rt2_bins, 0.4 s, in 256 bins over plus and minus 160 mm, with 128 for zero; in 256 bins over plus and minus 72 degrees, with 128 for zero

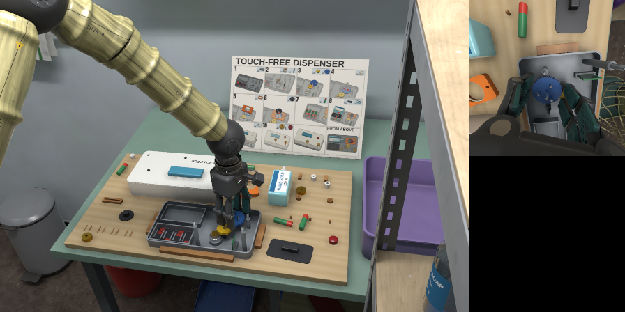R 579 -620 69, 0 0 -100, -85 53 0, 57. Base. Camera -252 -736 866, 80 10 -59, 6 -99 -8

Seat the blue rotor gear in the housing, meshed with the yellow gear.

0 143 145 154 128 128 128 154 128 128 128
